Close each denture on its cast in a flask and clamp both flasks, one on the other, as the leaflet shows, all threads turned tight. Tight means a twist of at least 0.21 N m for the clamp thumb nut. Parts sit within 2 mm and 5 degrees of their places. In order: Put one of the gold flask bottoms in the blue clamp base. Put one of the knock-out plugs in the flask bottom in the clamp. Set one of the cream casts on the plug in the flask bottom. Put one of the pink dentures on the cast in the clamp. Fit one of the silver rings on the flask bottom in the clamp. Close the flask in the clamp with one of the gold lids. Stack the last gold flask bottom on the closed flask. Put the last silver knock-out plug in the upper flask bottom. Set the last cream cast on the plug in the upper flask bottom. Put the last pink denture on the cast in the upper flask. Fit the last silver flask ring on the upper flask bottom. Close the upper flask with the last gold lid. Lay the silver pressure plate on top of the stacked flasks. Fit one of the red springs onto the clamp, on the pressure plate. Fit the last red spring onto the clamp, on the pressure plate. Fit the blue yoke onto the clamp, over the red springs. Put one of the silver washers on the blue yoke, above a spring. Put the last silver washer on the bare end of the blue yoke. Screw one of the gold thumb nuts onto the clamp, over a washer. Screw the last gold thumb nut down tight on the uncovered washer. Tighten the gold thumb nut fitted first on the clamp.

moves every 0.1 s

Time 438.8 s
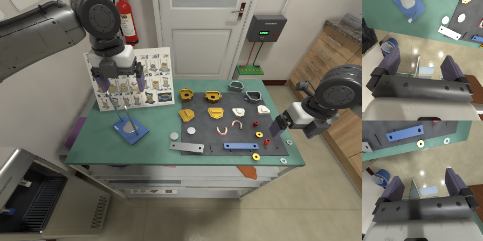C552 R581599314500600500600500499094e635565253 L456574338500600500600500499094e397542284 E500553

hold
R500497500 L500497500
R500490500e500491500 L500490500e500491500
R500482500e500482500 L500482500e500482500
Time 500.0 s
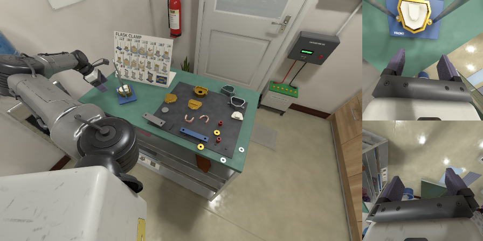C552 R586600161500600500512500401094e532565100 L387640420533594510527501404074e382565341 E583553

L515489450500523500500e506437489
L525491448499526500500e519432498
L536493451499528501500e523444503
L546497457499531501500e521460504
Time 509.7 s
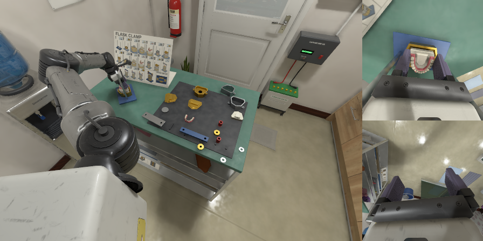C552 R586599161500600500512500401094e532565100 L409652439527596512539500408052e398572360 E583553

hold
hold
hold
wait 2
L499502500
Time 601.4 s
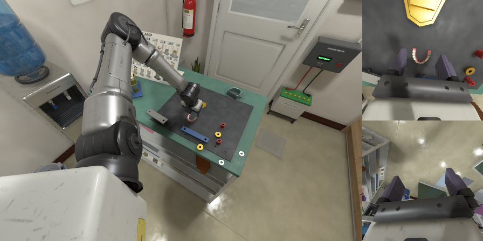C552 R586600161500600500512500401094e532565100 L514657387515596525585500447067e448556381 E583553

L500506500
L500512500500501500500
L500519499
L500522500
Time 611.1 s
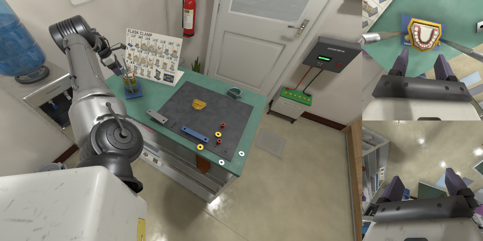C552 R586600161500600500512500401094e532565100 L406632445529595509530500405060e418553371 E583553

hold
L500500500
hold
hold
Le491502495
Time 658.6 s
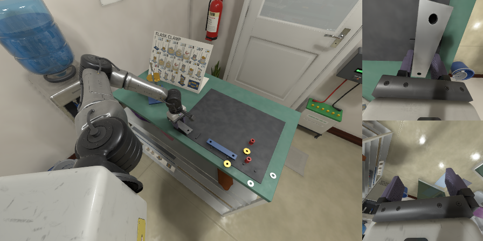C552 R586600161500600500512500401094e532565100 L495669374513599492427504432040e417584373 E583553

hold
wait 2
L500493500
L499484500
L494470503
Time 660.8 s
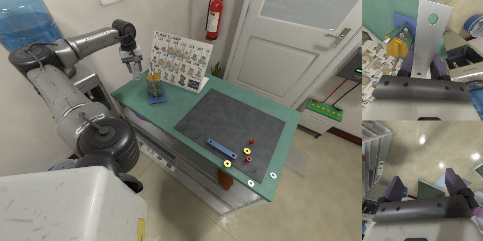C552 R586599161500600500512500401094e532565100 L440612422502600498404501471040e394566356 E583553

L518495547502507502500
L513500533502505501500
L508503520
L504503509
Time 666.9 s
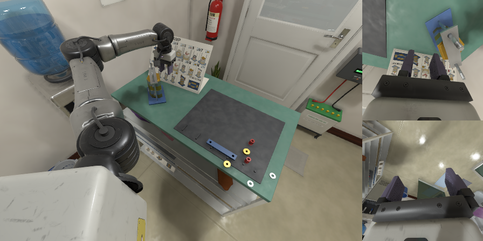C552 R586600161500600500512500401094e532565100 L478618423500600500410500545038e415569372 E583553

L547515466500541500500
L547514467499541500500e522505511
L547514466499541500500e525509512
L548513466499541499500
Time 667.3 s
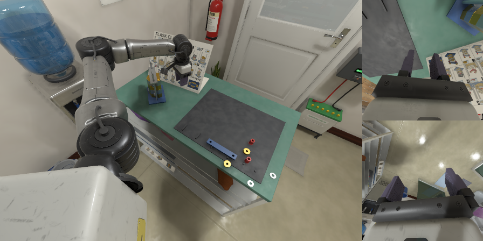C552 R586600161500600500512500401094e532565100 L501624406499600500461500592038e424570376 E583553

L547513466499540499500
L546514467500540500500
L547513467500541500500
L547513466500541499500
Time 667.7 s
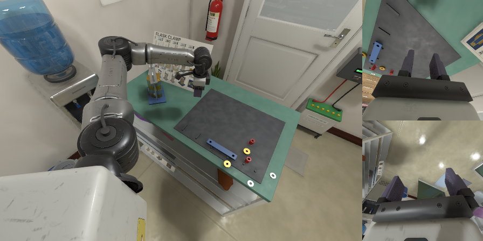C552 R586600161500600500512500401094e532565100 L521630392499600500521500598038e439572381 E583553

L547513466500540499500
L547514466500540500500
L547514467499541500500
L547513467499541500500
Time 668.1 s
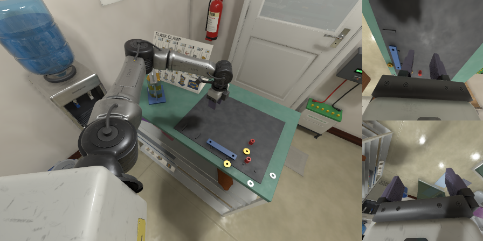C552 R586600161500600500512500401094e532565100 L539635379500600500568500573038e459575384 E583553

L546513466500541500500
L546513466500540499500
L547513467500540499500e552509491
L546513467500540500500e551506488
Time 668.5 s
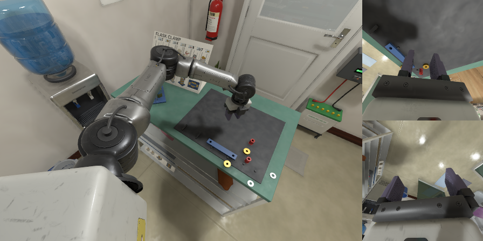C552 R586600161500600500512500401094e532565100 L562642362500600500599500513038e481580381 E583553

L546513467500540500500
L544514468500538499500
L541515470500536499500
L536517474500533500500
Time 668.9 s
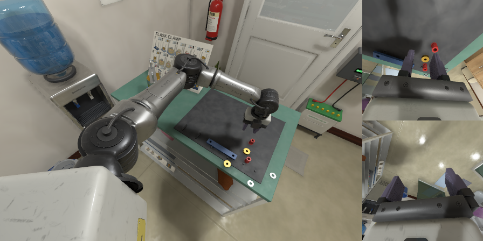C552 R586600161500600500512500401094e532565100 L580648349500600500591500458038e502584374 E583553

L531518478500528500500
L519518486500517499500
L508516494500507499500
L501509500
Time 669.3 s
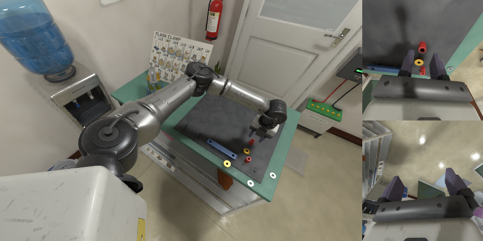C552 R586600161500600500512500401094e532565100 L587655344500600500579500439038e512588367 E583553

hold
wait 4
L500500500
hold
hold
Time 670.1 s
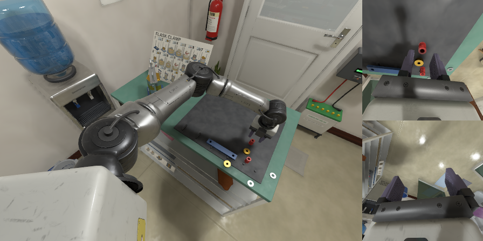C552 R586600161500600500512500401094e532565100 L587655344500600500580500440038e511588367 E583553

L499506499
L499513499
L499520499
L499523499
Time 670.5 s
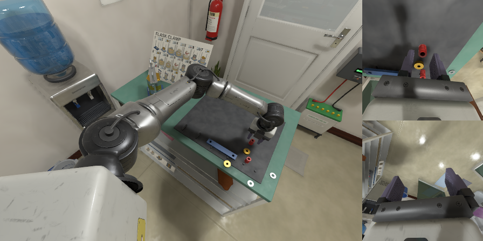C552 R586600161500600500512500401094e532565100 L587660344500600500580500440038e512591366 E583553

L500520499
L500514500
L500507500
hold
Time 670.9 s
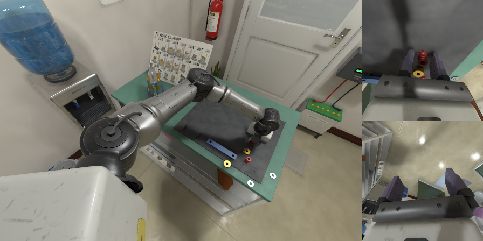C552 R586600161500600500512500401094e532565100 L587667343500600500580500440038e513594365 E583553

hold
L500500500500500500462
hold
hold
hold
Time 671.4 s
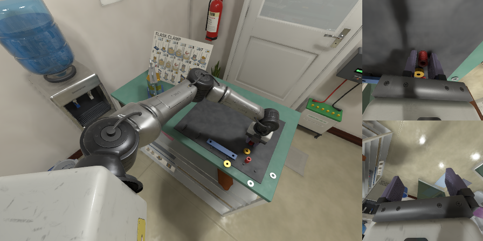C552 R586600161500600500512500401094e532565100 L587667343500600500580500440028e513594365 E583553

hold
hold
hold
hold
L500493500
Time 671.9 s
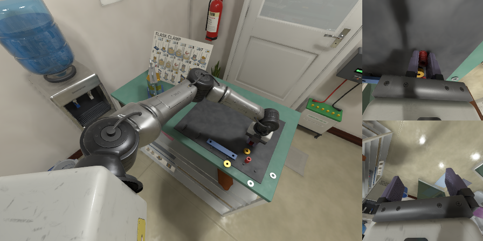C552 R586600161500600500512500401094e532565100 L587666343500600500580500440020e513594365 E583553

L499485501
L494474504
L487466508500499500500e485479514
L476465515500497501500e474478519
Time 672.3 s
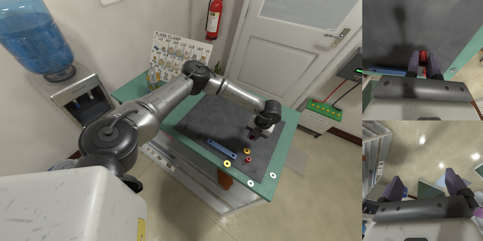C552 R586600161500600500512500401094e532565100 L583654346501600500580499440020e509588369 E583553

L467468521500496501500
L460472524500495501500
L456474526500495500500
L453477528500495500500
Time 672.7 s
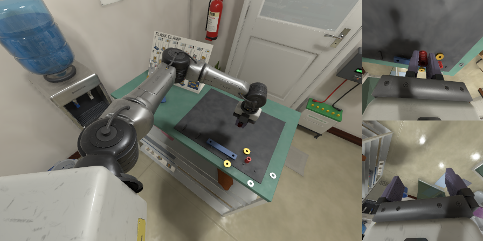C552 R586600161500600500512500401094e532565100 L565642357501600500584500446020e491581378 E583553

L452478529500494501500
L451479530499494501500
L451479530499494500500
L450480530500495500500
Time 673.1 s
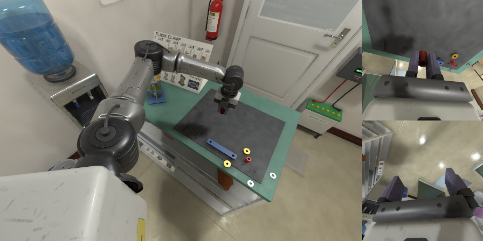C552 R586600161500600500512500401094e532565100 L544633369501600500589499454020e467576383 E583553

L450480530500495501500
L450481530500494501500
L451482530500494501500
L450483530500494500500e450495491
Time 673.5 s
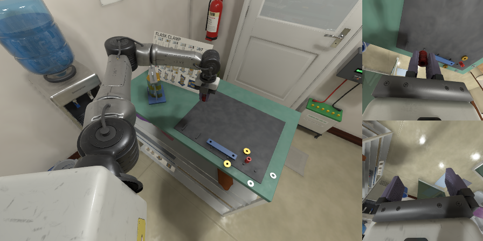C552 R586600161500600500512500401094e532565100 L523625383500600500592500461020e444572382 E583553

L450483531500494500500e451499488
L449484530500494500500
L450485530500494501500
L450486531500494501500
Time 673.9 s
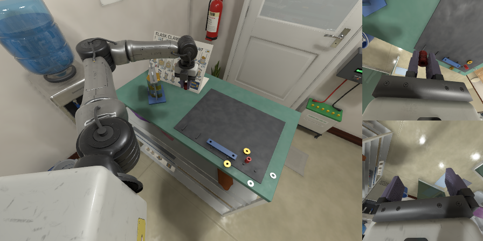C552 R586600161500600500512500401094e532565100 L501618396500600500595500470020e424571376 E583553

L449486531500494500500
L449487531500494500500e467499482
L450488530500495501500e473502484
L452488529501495501500
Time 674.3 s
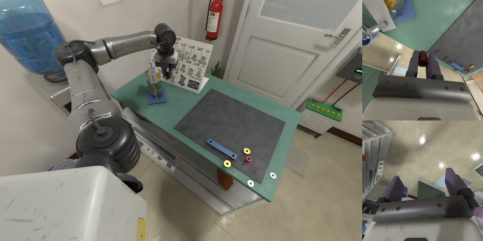C552 R586600161500600500512500401094e532565100 L479612409500600499598500478020e410571369 E583553

L455489528501495500500
L458491526500495500500
L463494522500495501500
L475498515e494500495
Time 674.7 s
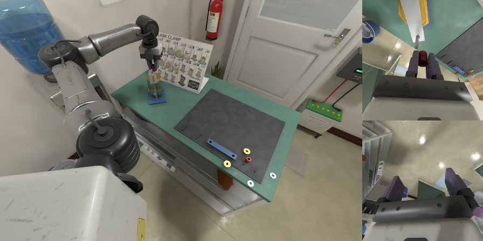C552 R586600161500600500512500401094e532565100 L462609420500600500599500485020e403569364 E583553

L486502508501498500500e496503497
L495502504e498504499
hold
L501501500
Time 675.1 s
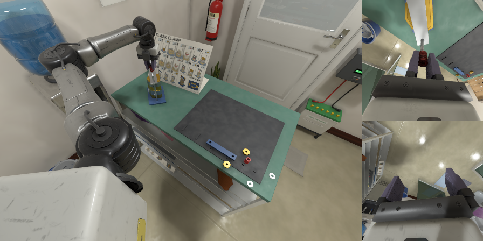C552 R586601161500600500512500401094e532566100 L460611421500600500599500486020e402571363 E583553

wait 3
L500500500
hold
hold
L500502500
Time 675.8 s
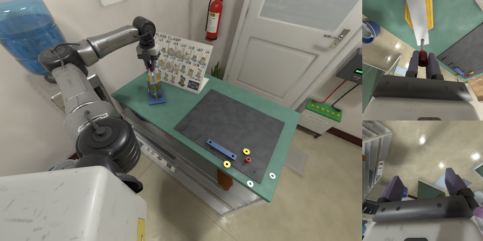C552 R586601161500600500512500401094e532566100 L460611421500600500599500486020e402571363 E583553

L499504499
L499504499
L499504500
L500504500
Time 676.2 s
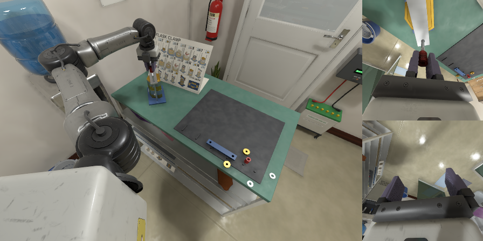C552 R586601161500600500512500401094e532566100 L459613421500600500599500486020e401571363 E583553

L500504500
hold
hold
hold
Re500503501 L500506500e499507501
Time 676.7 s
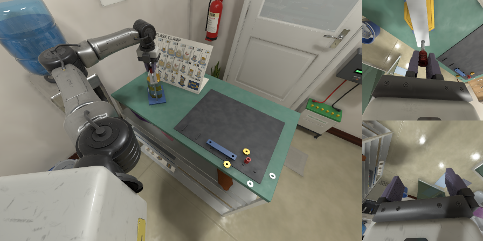C552 R586601161500600500512500401094e532566100 L459614421500600500599500486020e401572363 E583553

L500512500
L500514500
L500511500
L500507500
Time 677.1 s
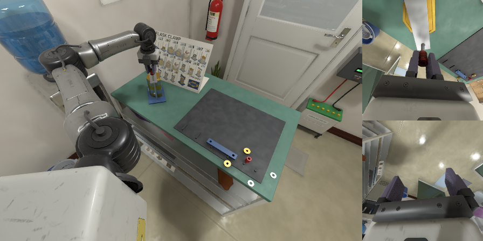C552 R586599161500600500512500401094e532565100 L459617421500600500599500486020e401572363 E583553

hold
hold
hold
L500505500
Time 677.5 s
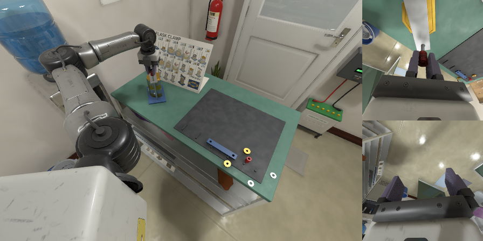C552 R586599161500600500512500401094e532565100 L459618421500600500599500486020e401572363 E583553

L500511500
L500517500
L500519500
L500515499e499506500
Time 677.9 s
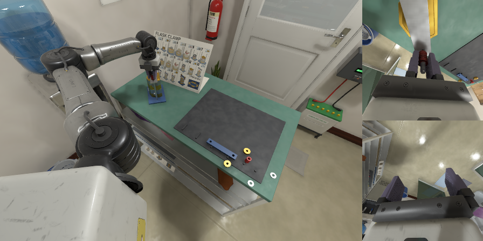C552 R586599161500600500512500401094e532565100 L459625421500600500599500486020e401573363 E583553

L500509500
hold
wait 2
L500500500500500500516
hold
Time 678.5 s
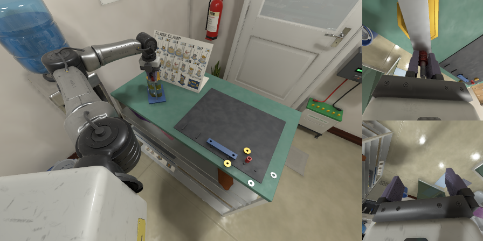C552 R586599161500600500512500401094e532564100 L459626421500600500599500486020e401574363 E583553

hold
hold
hold
hold
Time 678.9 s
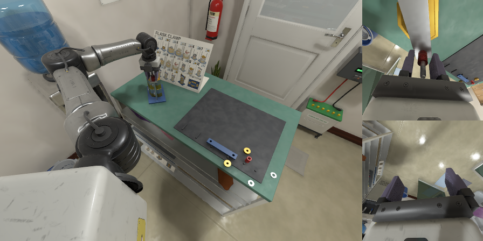C552 R586599161500600500512500401094e532564100 L459626421500600500599500486036e401574363 E583553

hold
hold
L500493500
L500485500
L500472500
